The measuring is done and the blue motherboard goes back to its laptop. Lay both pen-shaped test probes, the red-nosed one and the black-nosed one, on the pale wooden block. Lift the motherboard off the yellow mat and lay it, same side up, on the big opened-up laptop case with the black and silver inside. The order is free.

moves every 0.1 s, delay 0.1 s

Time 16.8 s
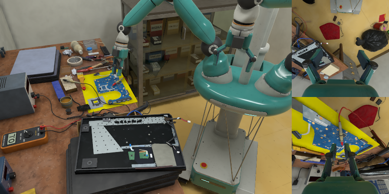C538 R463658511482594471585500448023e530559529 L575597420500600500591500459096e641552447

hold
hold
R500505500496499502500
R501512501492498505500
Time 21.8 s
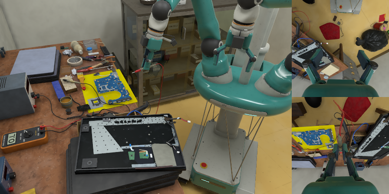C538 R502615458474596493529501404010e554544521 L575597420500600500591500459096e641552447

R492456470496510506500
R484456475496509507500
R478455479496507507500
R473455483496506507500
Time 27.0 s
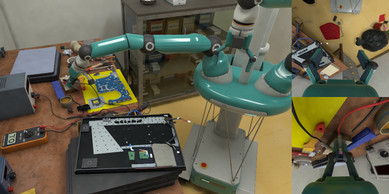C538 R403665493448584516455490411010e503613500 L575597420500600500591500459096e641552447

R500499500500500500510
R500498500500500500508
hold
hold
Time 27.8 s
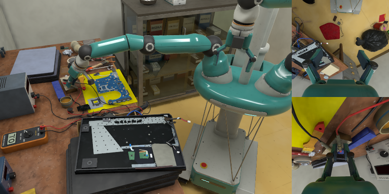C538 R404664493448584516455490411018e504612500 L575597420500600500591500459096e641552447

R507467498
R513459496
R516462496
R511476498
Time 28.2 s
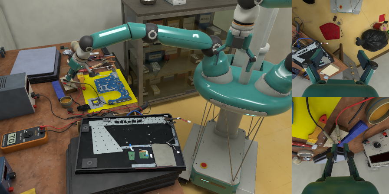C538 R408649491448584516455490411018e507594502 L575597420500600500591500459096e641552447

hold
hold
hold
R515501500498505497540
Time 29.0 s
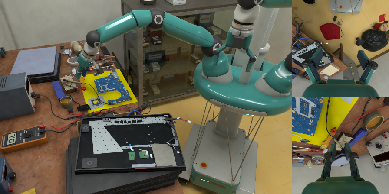C538 R425651490460590516440488421039e513580505 L575597420500600500591500459096e641552447

R545507497493514490500
R545508497492513490500
R545508497492513490500
R545508497493514490500
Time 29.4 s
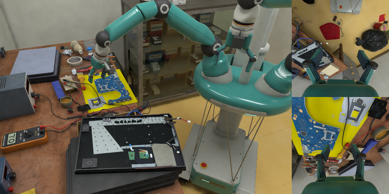C538 R445655489477596512424490436062e519571509 L575597420500600500591500459096e641552446

R545508497493514490500
R544508496492514490500
R543508496492513490500
R539507497494511491500
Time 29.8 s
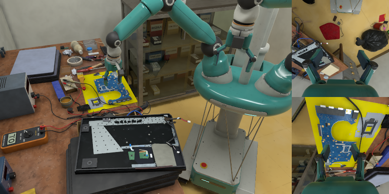C538 R464659487492600505411495454062e524564512 L575597420500600500591500459096e641552447

R532505498495510492500
R518502499497506495500
R505500500
hold
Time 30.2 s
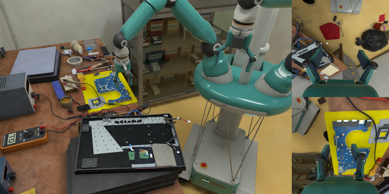C538 R473660486500600500407500463062e526562514 L575597420500600500591500459096e641552447

hold
R500513500
R500526500
R499526500
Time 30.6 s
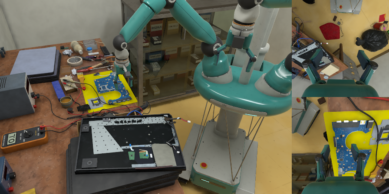C538 R473667486500600500407500463062e524565513 L575597420500600500591500459096e641552447

R499518500
R501508500
R501502500
hold
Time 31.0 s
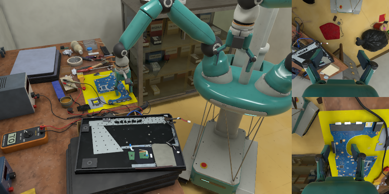C538 R473672486500600501407500463062e522567512 L575597420500600500591500459096e641552447

hold
hold
hold
R500498501
hold
R500498501
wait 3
R500499500499500500460
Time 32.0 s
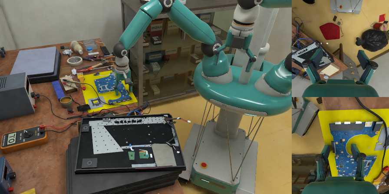C538 R473672486500600500407500463062e522567512 L575597420500600500591500459096e641552447

R500499500499500500460
R500499500500500500460
hold
R501499500500500500460
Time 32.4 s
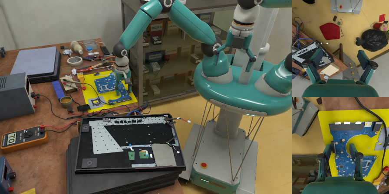C538 R473671486500600500407500463046e522567512 L575597420500600500591500459096e641552447

R500499501500500500490
R500502500500500500468
hold
hold
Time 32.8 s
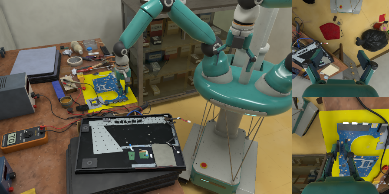C538 R473671486500600500407500463024e522567512 L575597420500600500591500459096e641552447

hold
hold
R499502500
hold
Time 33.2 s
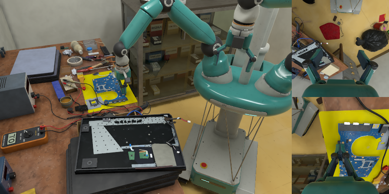C538 R473671486500600500407500463000e522567512 L575597420500600500591500459096e641552447

hold
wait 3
R499494500500501500500
R497486500
R492484498500503500500
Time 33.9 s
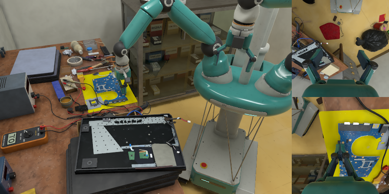C538 R472669486500600500407500464000e523566513 L575598420500600500591500459096e641552447

R489487497500505500500
R491493497
R497498499
hold
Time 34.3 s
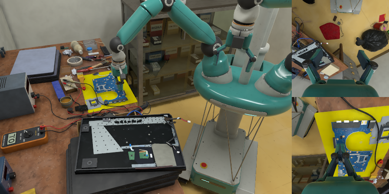C538 R469665485500600500405500468000e522567512 L575597420500600500591500459096e641552447

R500499500500500500540
R500498500500500500540
R500499500500500500540
R500499501500500500540
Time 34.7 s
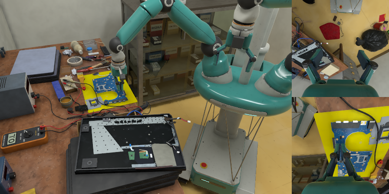C538 R469665485500600500405500468013e522567512 L575597420500600500591500459096e641552447

R500499501500500500540
R501499500500500500529
hold
R500498500
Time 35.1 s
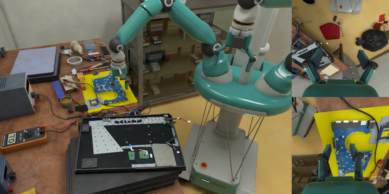C538 R469665485500600500405500468062e522567512 L575597420500600500591500459096e641552447

hold
R500505500
R501514500
R501517500
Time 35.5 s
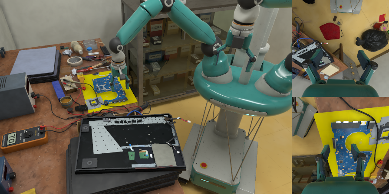C538 R469667485500600500405500468062e521568511 L575597420500600500591500459096e641552447

R500513500
R500507501
hold
hold
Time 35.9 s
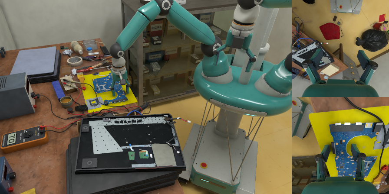C538 R469672485500600500405500468062e520570511 L575597420500600500591500459096e641552447

R500499500500500500460
R500499500500500500460
R500499500500500500460
R500499500500500500460
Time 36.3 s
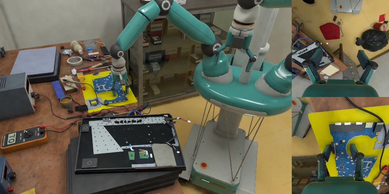C538 R469672485500600500405500468047e520570511 L575597420500600500591500459096e641552447

R501499500500500500490
R500499500500500500490
R500499500500500500490
hold
hold
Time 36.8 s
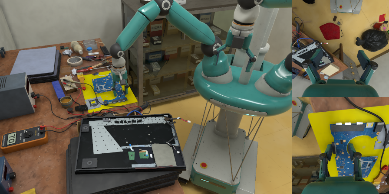C538 R469672485500600500405500468046e520570511 L575597420500600500591500459096e641552447

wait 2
R506490503502500501500
R511480506504500501500
R511470507504500502500
R508465507
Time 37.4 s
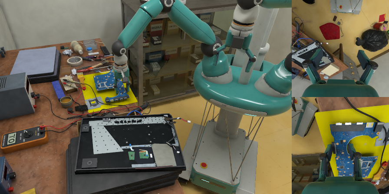C538 R472665486499600504405500468046e524564512 L575597420500600500591500459096e641552447

R506465506
R505469505501500500500
R503481503
R501493501
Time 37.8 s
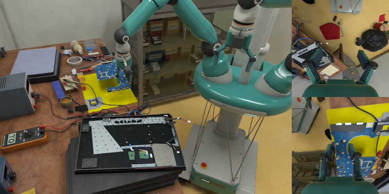C538 R474653488498600505405500468046e530559515 L575597420500600500591500459096e641552447

R500499500501500500500
hold
R501496499501499501500
R505486490501496501500
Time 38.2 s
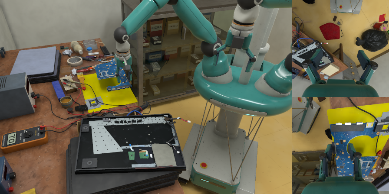C538 R475653488499600506405501468046e530559515 L575597420500600500591500459096e641552447

R509475478500492501500
R513470468500487500500
R515471464500485500500
R516479462499483500500
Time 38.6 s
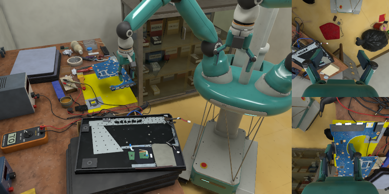C538 R480642475498600505412501452046e534555511 L575597420500600500591500459096e641552447

R516487461499483499500
R516493461499483499500
R516497461499482500500
R516499462499482500500
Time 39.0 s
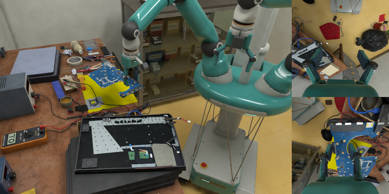C538 R487639458498600503429501430046e535556504 L575598420500600500591500459096e641552447

R517499462499483500500
R516498462499483500500
R516498462499483500500
R516499462499483500500
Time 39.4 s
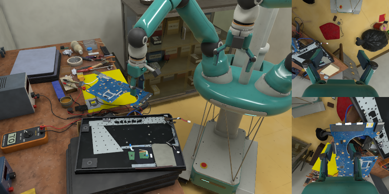C538 R494639440498600502451501413046e535558495 L575597420500600500591500459096e641552447

R516499462499482500500
R516498462499482500500
R516498462499483500500
R516498462499483500500
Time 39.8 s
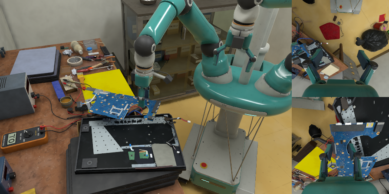C538 R501639423499600501476501403046e536563483 L575597420500600500591500459096e641552447

R516499462499483500500
R516500463499483499500
R515504466498484500500
R510515476498489500500
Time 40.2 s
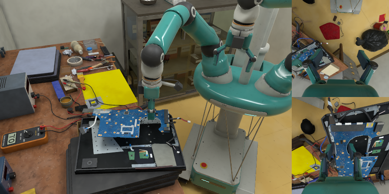C538 R508641407501600500503500400046e538570471 L575598420500600500591500459096e641552447

R505523487499494500500
R502523495
R501517499
R500507501
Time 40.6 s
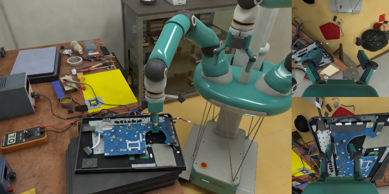C538 R510651403501600499508499400046e537575467 L575598420500600500591500459096e641552447

hold
R500500501
hold
R500501501499500500515
hold
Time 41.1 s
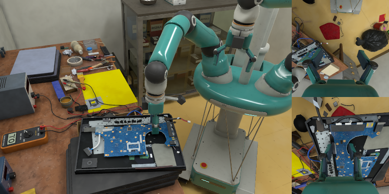C538 R510651403501600499508499400046e537574467 L575597420500600500591500459096e641552446

hold
hold
R500495500
R500483500
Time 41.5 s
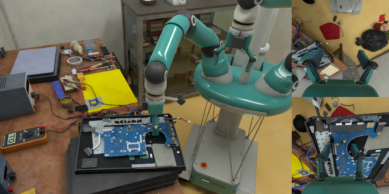C538 R510651403501600498508498400061e537574467 L575597420500600500591500459096e641552447

R502469501
R505458505
R508455507
R509459507
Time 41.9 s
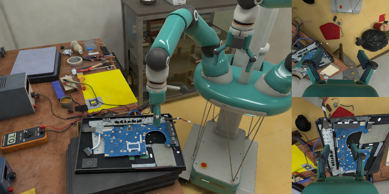C538 R511635404501600498508498400061e540568471 L575597420500600500591500459096e641552447

R508468506
R504481504
hold
hold
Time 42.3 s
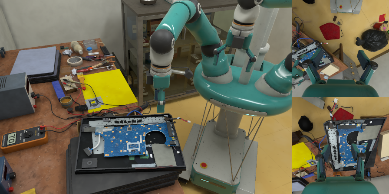C538 R513626406501600498508498400061e542565473 L575597420500600500591500459096e641552447

hold
hold
hold
hold
